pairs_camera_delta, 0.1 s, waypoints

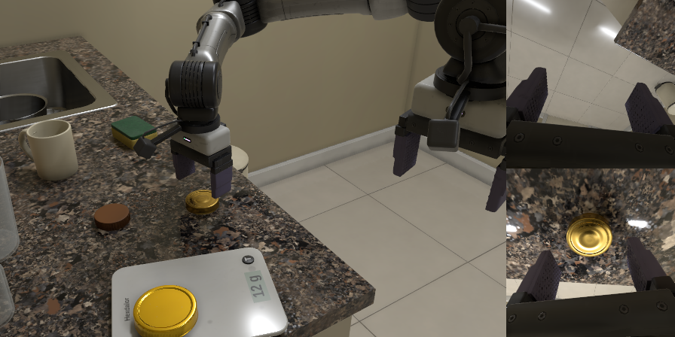R -87 17 873, 1 86 51, -74 -34 58, 80. L 214 9 550, 1 86 51, -74 -34 58, 94. Base. Camera 1425, -1 -86 -51

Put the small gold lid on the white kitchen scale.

R: position x=-4 y=+25 z=+10 rotation rx=-0.1 ry=-0.1 rz=+0.1 | L: position x=+0 y=+0 z=+0 | base forward=+0 left=+0 turn_left=+0.0
